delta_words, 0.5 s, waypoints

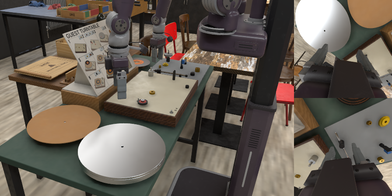R 72 507 1493, 0 100 -1, 56 0 83, 56. L -85 396 839, 0 100 1, -23 -1 97, 94. Base. Camera 608, 1 46 89, 100 -2 0

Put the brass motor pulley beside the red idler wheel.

R right 21 down 57 away 123 cw 3 L away 1 B500500500
